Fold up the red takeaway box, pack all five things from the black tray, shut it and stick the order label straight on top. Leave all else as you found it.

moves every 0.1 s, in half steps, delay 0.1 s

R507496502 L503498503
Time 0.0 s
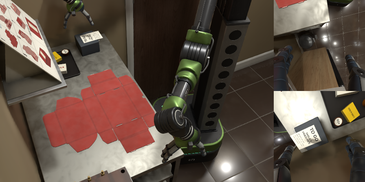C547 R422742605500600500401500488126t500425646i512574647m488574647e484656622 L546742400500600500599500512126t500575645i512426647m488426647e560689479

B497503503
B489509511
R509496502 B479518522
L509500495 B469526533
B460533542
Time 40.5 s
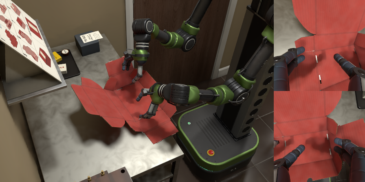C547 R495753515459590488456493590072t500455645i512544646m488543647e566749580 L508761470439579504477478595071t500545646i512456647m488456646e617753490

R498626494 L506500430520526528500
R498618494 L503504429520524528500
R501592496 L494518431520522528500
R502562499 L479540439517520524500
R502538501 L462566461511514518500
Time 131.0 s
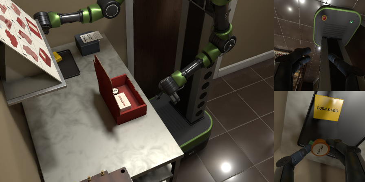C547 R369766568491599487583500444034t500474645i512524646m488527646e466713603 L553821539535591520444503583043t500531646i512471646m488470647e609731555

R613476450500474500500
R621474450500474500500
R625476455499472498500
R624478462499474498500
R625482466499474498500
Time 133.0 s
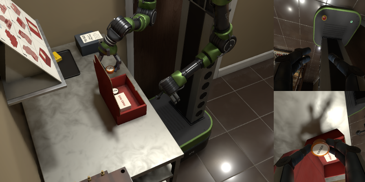C547 R471755528502599485599500517034t500474645i512524646m488527646e515735614 L553821539535591520444503583043t500531646i512471646m488470647e609731554

R573502395499478498500
R565502389498478499500
R554504386498478499500
R546504380498480501500
R538506380500482500500
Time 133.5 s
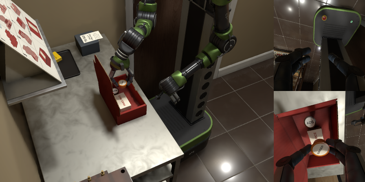C547 R486757503505599486594500534034t500474645i512524646m488527646e516731599 L553821539535591520444503583043t500531646i512471646m488470647e609731554

R534512383498482501500
R525540408498486499500
R517568439498490499500
R507592473
R502600493
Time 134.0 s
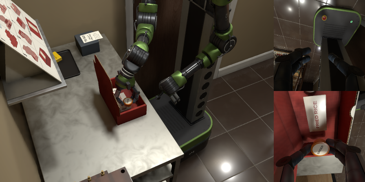C547 R492765482507599487590499544034t500474645i512524646m488527646e516723582 L553821539535591520444503583043t500531646i512471646m488470647e609731554

R499586502
R499562504
R499532504
R499514504
hold
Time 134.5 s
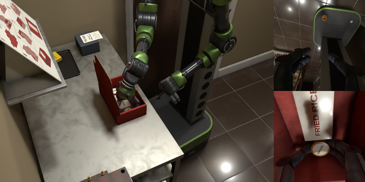C547 R492780482507599487590500544034t500474645i512524646m488527646e516723582 L553821539535591520444503583043t500531646i512471646m488470647e609731555

hold
hold
Rt500511498i500490497m500488497
hold
hold
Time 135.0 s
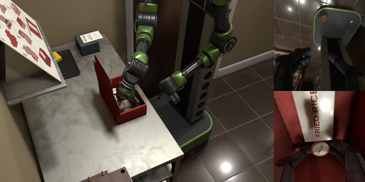C547 R492780482507599486590500544034t500474645i512524646m488527646e516723583 L553821539535591520444503583043t500531646i512471646m488470647e609731554

hold
hold
Rt500506499i500495499m500494499
Rt500500499i500500501m500500501
Rt500499500i500502500m500502500
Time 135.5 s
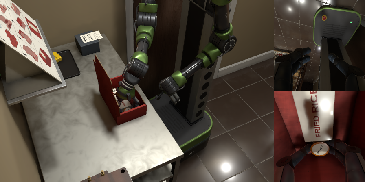C547 R492780482507599486590500544035t500473646i512524646m488526647e516723583 L553821539535591520444503583043t500531646i512471646m488470647e609731554

Rt500498500i500503500m500503500
R501498504t500497500i500504499m500504499
Rt500493500i500508500m500506500
Rm500504500
hold
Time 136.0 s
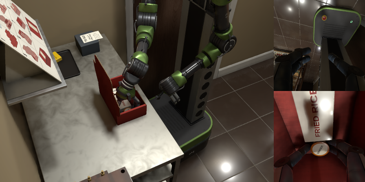C547 R492780482507599486590500544047t500468645i512530646m488532647e516723583 L553821539535591520444503583043t500531646i512471646m488470647e609731555

Rm500501500
hold
R499474502
R499430502
R501392510500502500500t500492500i500509500m500509500
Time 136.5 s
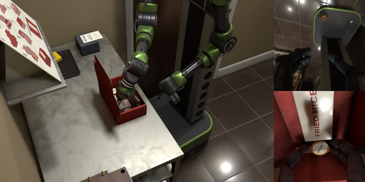C547 R492778482507599486590500544051t500465645i512533646m488534647e516723583 L553821539535591520444503583043t500531646i512471646m488470647e609731555

R501378527500506500500t500484500i500516500m500516500
R501400558502514499500i500515500m500515500
R501436593504522499500
R495470619506530498500
R485486633506534500500
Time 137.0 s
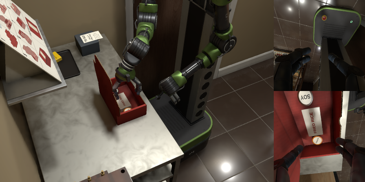C547 R492757492506599486594499535082t500450645i512549647m488549647e516725587 L553821539535591520444503583043t500531646i512471646m488470647e609731555

R470492633506534500500
R456494628506534498500
R445496623506534498500
R433498618506534498500
R423500612506534500500
